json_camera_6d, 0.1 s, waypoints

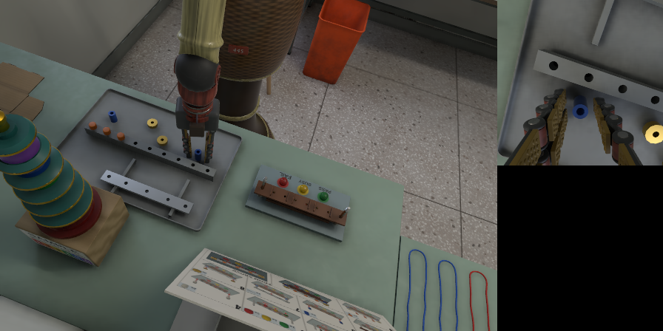R -130 -36 842, -13 52 85, -99 -4 -12, 33. Base. Camera 743, 13 -52 -84
{"arm": {"position": [-0.130, -0.036, 0.842], "rotation": [0.029, 0.855, -0.517, -0.992, -0.041, -0.123], "gripper": 0.033}, "base": [0.000, 0.000, 0.000]}

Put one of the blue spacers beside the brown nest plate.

{"arm": {"position": [-0.130, -0.036, 0.842], "rotation": [0.044, 0.857, -0.513, -0.991, -0.029, -0.134], "gripper": 0.000}, "base": [0.001, 0.001, 0.000]}
